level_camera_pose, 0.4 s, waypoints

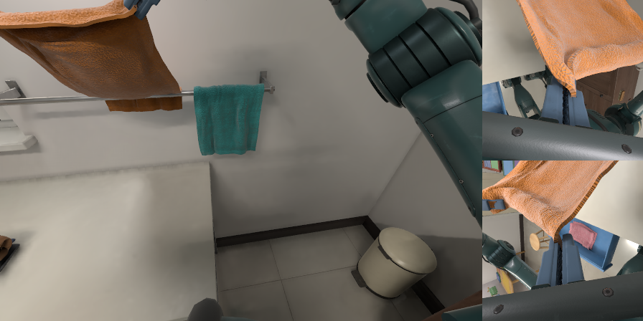R -142 -14 336, -73 67 -12, 57 70 43, 3. L -346 -6 302, 55 82 16, 84 -54 -11, 3. Base. Camera 1337, 0 60 80, 100 0 0
R465496334427567488557570543003 L413498326555582516584446489003 B500500500

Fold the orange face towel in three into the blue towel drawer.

R468490326427567487557570542000 L417492317555582516584446490000
